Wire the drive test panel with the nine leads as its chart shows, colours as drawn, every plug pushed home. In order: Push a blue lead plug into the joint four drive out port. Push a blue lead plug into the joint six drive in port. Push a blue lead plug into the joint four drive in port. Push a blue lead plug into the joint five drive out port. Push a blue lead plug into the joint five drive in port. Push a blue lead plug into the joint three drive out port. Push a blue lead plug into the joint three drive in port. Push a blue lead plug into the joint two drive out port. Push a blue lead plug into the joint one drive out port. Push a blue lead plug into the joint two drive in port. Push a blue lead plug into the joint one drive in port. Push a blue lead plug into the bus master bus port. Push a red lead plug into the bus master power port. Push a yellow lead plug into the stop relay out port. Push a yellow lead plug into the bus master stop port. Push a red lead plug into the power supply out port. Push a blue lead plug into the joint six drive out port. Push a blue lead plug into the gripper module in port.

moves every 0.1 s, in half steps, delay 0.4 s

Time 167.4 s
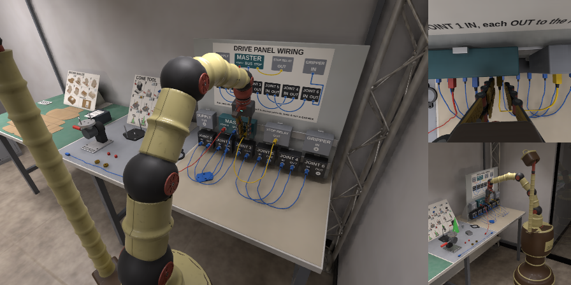C533 R534637477509598517589500453024e482540374

R401472484498486500500
R392488489498478500500
R390502493500468502500
R390516493500458502500
R392524493500450502500
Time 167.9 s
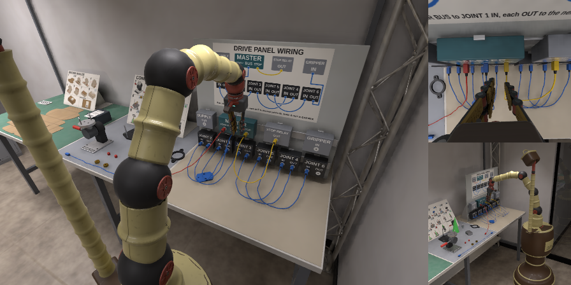C533 R522628472509598518590500456024e475534365

R392532493500446502500
R394536493500442502500
R394538493498440502500
R394538493500442502500
R394540493500442502500
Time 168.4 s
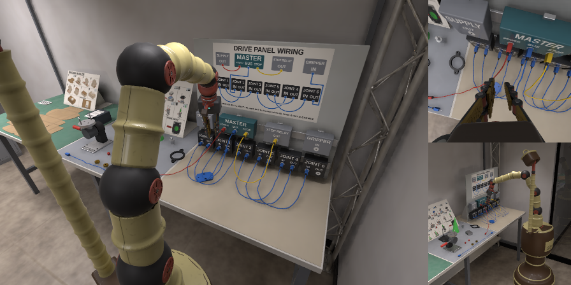C533 R493630470503598519599499486024e466531359

R394540491500440502500
R394538493500440502500
R394538493500442502500
R396540493500442502500
R396540493500442502500
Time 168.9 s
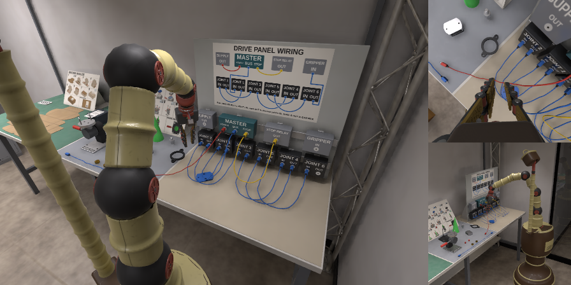C533 R465640469493598518592499538024e460531359

R396538493502444502500
R394540493502448502500
R396540493500454502500
R400540494500464502500
R410538494500474502500
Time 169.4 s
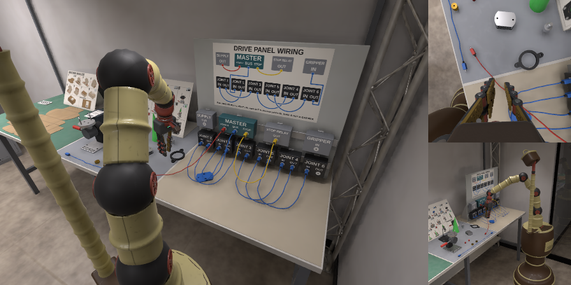C533 R436651467485598511559500580024e453535366

R422538493502482502500
R442538496502490502500
R464538496
R484534497
R494526498
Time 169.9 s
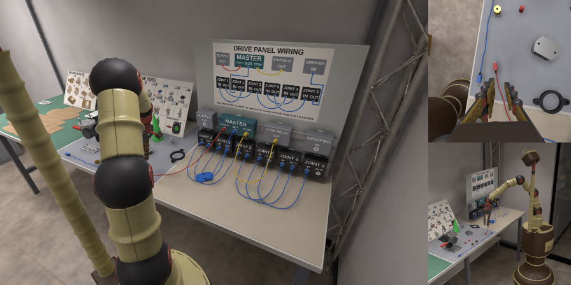C533 R410663466482598504526501597024e443540375

R500512498
hold
hold
hold
R502508498
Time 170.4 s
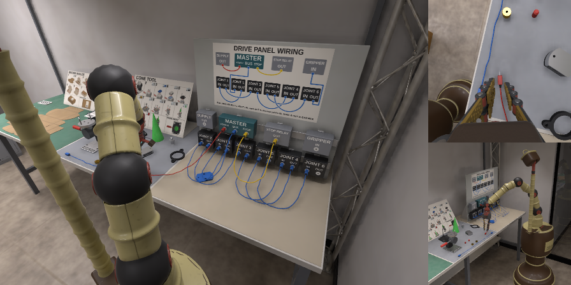C533 R401673465482598504521500598024e439545379

R502520498
R502528498
R502526498
R502522498
R500514498
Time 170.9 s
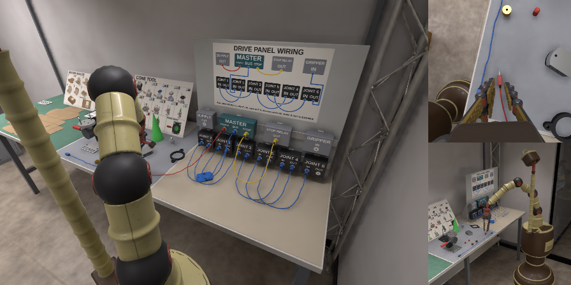C533 R401675465481598504521500598024e439545380

R500504498
hold
R500496496500500500476
hold
hold
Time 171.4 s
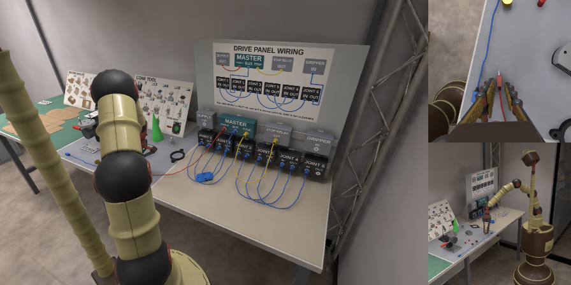C533 R401682466481598504521500598024e438548383

hold
hold
hold
hold
hold
hold
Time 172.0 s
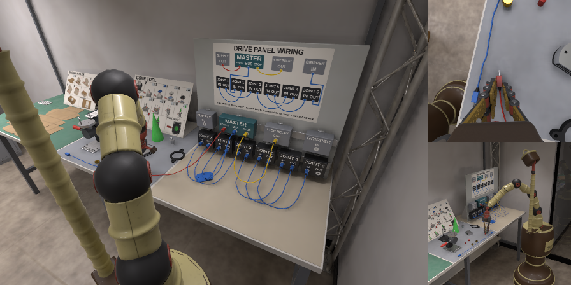C533 R401682465481598504521500598014e438548383

hold
R502482498
R504466498
R520448505500506500500
R537442510500514500500
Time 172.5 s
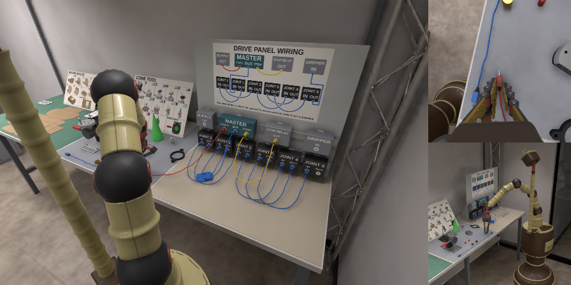C533 R401682465481598504521500598013e438548383

R553442517500528500500
R561446520500540500500
R567448522500550500500
R569452522500554498500
R569454522500556498500
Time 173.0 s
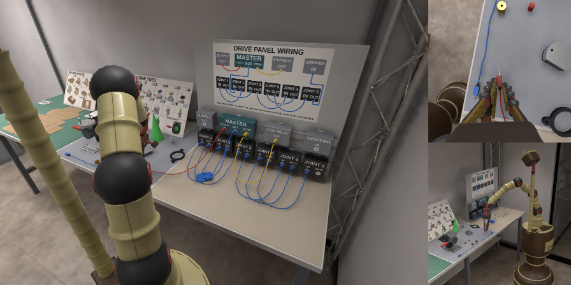C533 R405673467481598505526500597013e441545379

R569454524500556498500
R571456525500556500500
R571456523500556500500
R571456523500558498500
R569454522500558498500
